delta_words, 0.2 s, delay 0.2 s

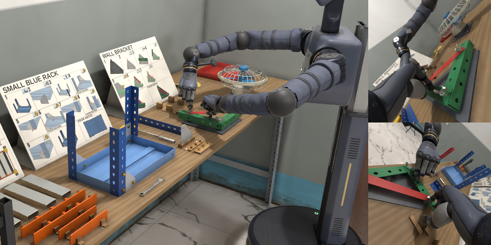R 70 771 2009, -1 100 -4, -6 -4 -100, 21, tips 15 22 125, 15 73 126, 6 43 74, -10 40 66, -21 39 60. L 147 781 1923, -29 86 42, 15 48 -87, 0, tips 9 -55 117, 19 -40 120, 6 -45 67, -10 -42 59, -22 -41 54. Base. Camera 1638, 2 39 92, 100 -5 0

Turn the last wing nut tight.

R right 17 down 2 near 33 tipaway 0 close 1t500500500i500498500m500500500r500500501l500501500 L left 2 down 12 near 3 tipnear 1t508484490i506521486m500500497r500499498l500499498 B500500500
